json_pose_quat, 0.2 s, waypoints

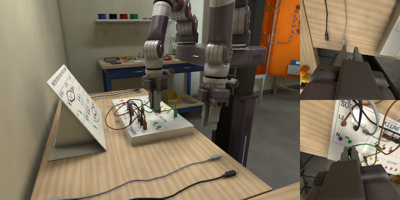R 381 158 935, -1 0 -100, 51 -86 0, 12. L 277 380 932, 9 4 -100, -2 -100 -4, 24. Base. Camera 635 876 1210, -29 -90 -31, -95 32 -3
{"right": {"position": [0.381, 0.158, 0.935], "rotation": [0.001, -0.964, -0.265, 0.003], "gripper": 0.012}, "left": {"position": [0.277, 0.380, 0.932], "rotation": [0.019, -0.999, 0.012, -0.045], "gripper": 0.024}, "base": [0.000, 0.000, 0.000]}

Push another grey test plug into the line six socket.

{"right": {"position": [0.382, 0.159, 0.926], "rotation": [0.000, -0.964, -0.265, -0.001], "gripper": 0.000}, "left": {"position": [0.274, 0.403, 0.898], "rotation": [0.008, -0.999, -0.052, -0.006]}}
